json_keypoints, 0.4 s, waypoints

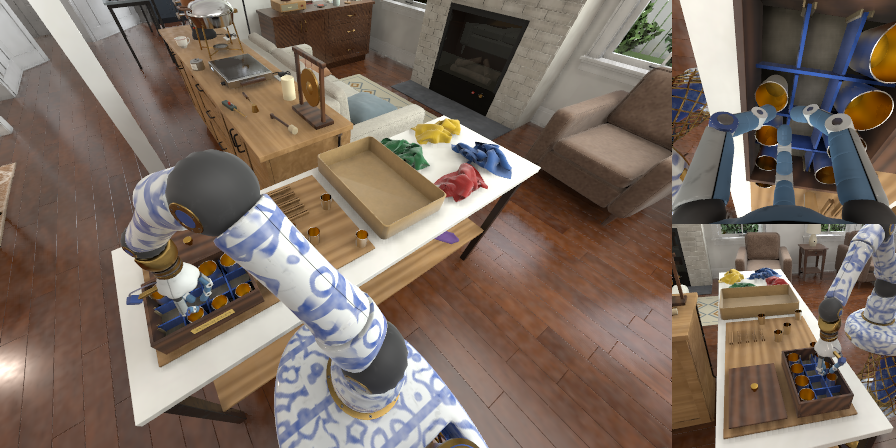R 443 263 95, -7 3 -100, 91 -41 -8, 19, tips 0 -19 146, 14 9 146, -14 9 146. Base. Camera 4 109 755, 53 -35 -77, -55 -83 0
{"arm": {"points": [451.3, 258.9, 214.8, 424.9, 270.9, 96.7, 460.4, 255.0, 93.7], "thumb": [0.0, -19.1, 146.2], "index": [14.0, 9.3, 146.2], "middle": [-14.0, 8.9, 145.9]}, "base": [0.0, 0.0, 0.000]}

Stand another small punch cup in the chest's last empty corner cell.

{"arm": {"points": [444.2, 176.8, 241.4, 419.2, 188.1, 122.5, 458.8, 170.4, 120.5], "thumb": [0.0, -20.8, 146.4], "index": [16.6, 9.9, 146.4], "middle": [-16.9, 9.5, 146.1]}, "base": [0.0, 0.1, 0.000]}
